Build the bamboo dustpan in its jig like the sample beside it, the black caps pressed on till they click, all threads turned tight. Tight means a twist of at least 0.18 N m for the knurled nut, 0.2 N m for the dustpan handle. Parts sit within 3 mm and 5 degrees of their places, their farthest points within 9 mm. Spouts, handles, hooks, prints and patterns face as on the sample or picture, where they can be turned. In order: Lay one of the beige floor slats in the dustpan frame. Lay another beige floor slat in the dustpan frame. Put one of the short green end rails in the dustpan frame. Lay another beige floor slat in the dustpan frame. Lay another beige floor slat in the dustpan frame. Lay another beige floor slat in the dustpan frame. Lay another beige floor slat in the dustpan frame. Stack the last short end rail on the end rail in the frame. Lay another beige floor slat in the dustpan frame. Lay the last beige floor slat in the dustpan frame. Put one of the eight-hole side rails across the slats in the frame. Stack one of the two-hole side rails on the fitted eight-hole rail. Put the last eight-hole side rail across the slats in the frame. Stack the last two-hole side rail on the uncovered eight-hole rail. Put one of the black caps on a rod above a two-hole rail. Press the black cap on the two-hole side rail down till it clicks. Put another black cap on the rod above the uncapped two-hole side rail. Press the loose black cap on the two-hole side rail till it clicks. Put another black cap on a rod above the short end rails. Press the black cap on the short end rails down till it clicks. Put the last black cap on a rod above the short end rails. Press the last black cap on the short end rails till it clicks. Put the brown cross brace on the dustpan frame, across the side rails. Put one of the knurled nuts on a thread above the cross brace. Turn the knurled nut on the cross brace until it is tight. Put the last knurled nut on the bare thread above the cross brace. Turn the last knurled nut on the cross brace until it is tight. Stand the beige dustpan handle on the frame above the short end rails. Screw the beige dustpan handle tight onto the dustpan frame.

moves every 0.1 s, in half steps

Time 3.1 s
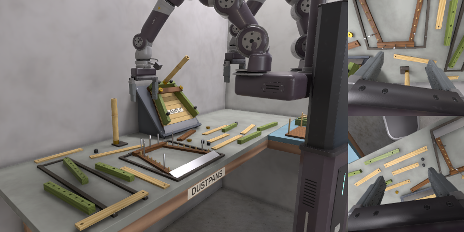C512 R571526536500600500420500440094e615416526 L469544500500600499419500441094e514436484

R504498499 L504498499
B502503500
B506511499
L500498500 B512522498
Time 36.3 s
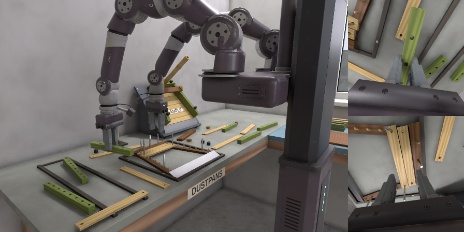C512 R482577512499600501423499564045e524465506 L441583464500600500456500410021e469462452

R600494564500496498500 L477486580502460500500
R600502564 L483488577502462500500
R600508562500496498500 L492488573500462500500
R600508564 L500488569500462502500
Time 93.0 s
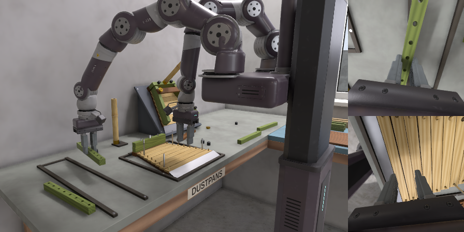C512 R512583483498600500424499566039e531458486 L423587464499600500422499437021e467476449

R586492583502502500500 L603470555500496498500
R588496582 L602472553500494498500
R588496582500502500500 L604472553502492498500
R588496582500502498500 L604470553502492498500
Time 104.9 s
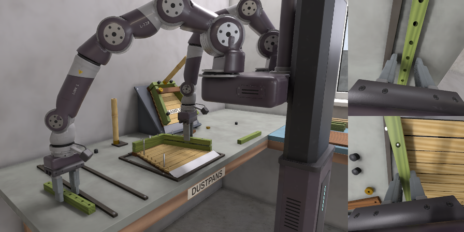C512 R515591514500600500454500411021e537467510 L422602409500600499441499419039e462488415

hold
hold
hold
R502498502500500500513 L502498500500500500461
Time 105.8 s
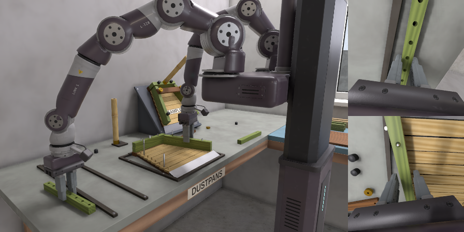C512 R515591514500600500454500411034e536468510 L422602409500600499441499419021e462488415

R511464506500496500506e522470498 L505458503
R531450514502488500500 L512436508502502500500
R555452528502478502500 L525422524502504500500
R579470539500468500500 L544424544502506500500
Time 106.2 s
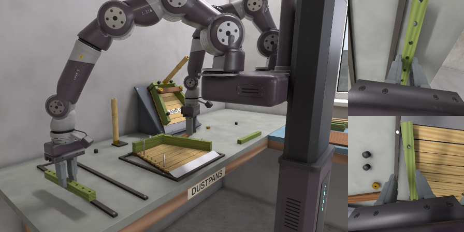C512 R521583517499600501461500408040e542459511 L423591411499600500440500420021e464476416

R591488547498464498500 L560438564500508498500
R594500551500462498500 L568460576500510498500
R596506550500460500500e550498547 L573478579500510498500
R595506548500460500500 L575488581502512498500
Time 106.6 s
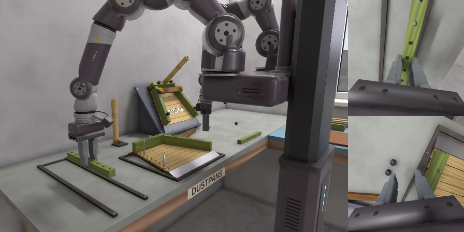C512 R539582528499600500487500401040e551456521 L436582425499600499435499424021e470463425

R595504548500462500500 L577490580502512498500
R595506546498462500500 L580490582502512500500
R592506551500460500500 L578490582502512500500
R592504553502460500500 L578490584502512500500
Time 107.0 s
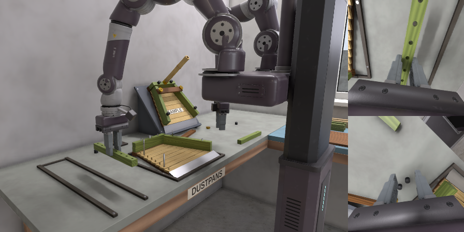C512 R558584538499600499515499401040e563457534 L451580442500600500429500430021e476457437

R594504551502460500500 L578490582500510500500
R594504551502462498500 L580492582500510498500
R592504551502462498500 L575492581502512498500
R592504553502460500500 L573492579502512498500e548492558
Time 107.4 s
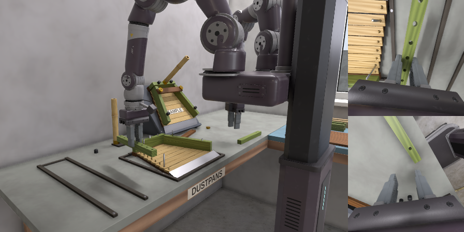C512 R577585548499600499542500409040e581458541 L466579459500600499423499436021e484454450

R592506551502460500500 L567492570502510500500e549494549
R591506549502462498500 L559494560502508500500
R582504545502466498500 L544494544502506500500
R569502539502472498500 L528496529502504498500
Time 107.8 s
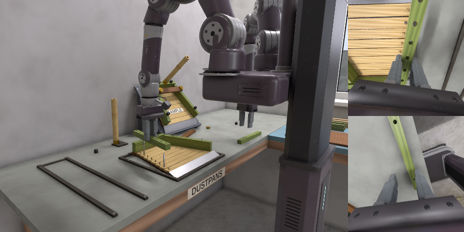C512 R596586558499600499565500424040e597460551 L478577472499600500420499440021e493453459

R553502528502478498500 L515498515
R535500520502486500500
R518500511502492500500 L502500498500502500500
hold
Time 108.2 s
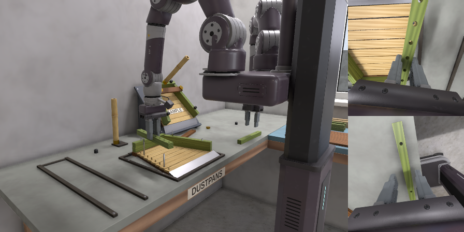C512 R604587563499600500573501432040e604460555 L480577474500600500419500441021e494453461

R502498500 L500498498
hold
hold
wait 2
R499498496 L499500494
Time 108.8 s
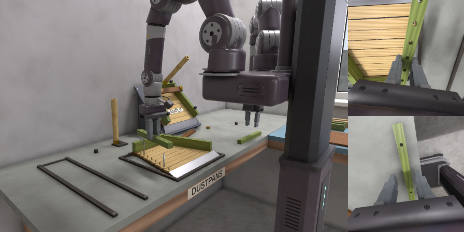C512 R604587563499600500573501432040e604460554 L480577474500600500419500442021e494453461

hold
R499498496
hold
hold
R500506498 L502504498
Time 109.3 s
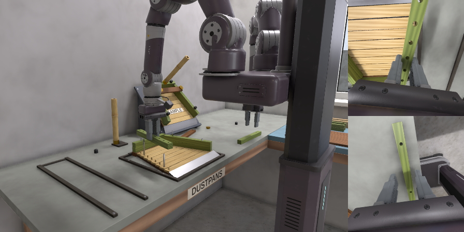C512 R603587563499600500573501432040e603460554 L479578474500600500419500442021e494453461

R499516496 L502510498
R496534493500500498500 L502514498
R496548493 L500516498
R497552495 L500524498
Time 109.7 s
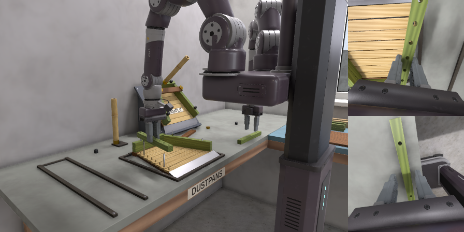C512 R603594562500600500573500432040e602467554 L480581474500600500419500442021e493455462

R499546496 L502532498
R500532498 L502542498
R500518498 L500550498
R500506498 L500552498
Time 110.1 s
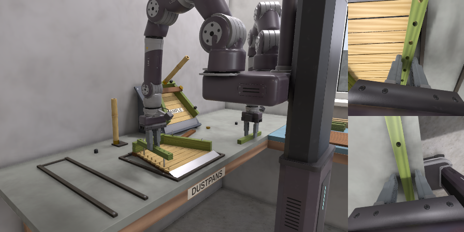C512 R603601562500600500573500432040e602475553 L480589474500600500419500442021e490463464

L500546498
R502498498 L500534498
L500520498
L500508498
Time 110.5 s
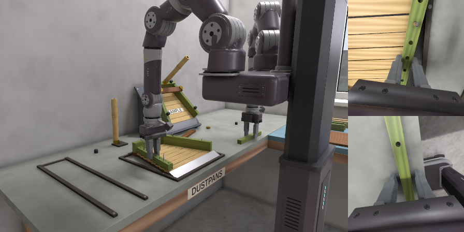C512 R603602562500600500573500432040e602475553 L479597474500600500419500442021e489471465

hold
hold
hold
R500498498500500500460 L502498498500500500512
hold
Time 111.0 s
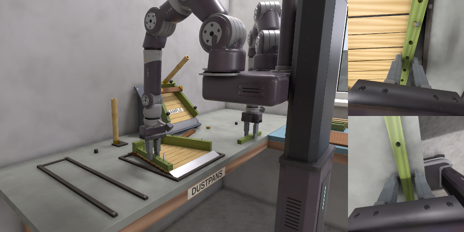C512 R603602562500600500573500432038e602475553 L480598474500600500419500442022e489471465

hold
hold
R502492498 L500492498
R502480498 L500480498
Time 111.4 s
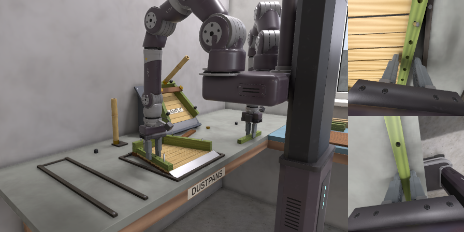C512 R603601562500600500573500432021e602475553 L480597474500600500419500442033e489471465

R497456496500502500500 L491462496500500500511
R488432490500504500500 L473442489
R471422475500512500500 L449434480
R447426458500522500500 L423442471
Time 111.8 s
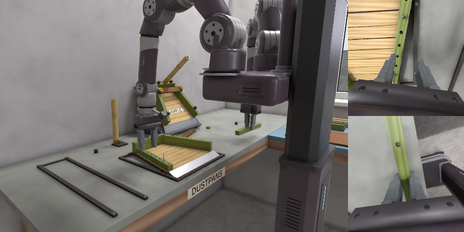C512 R599588559501600500569500427021e600463550 L472585471500600500419500442044e488462461

R425446442500530500500 L404454466500500500500
R413468434500534500500 L395462464500502500500
R409484431500536502500 L395466464
R409492431498538502500 L399468465
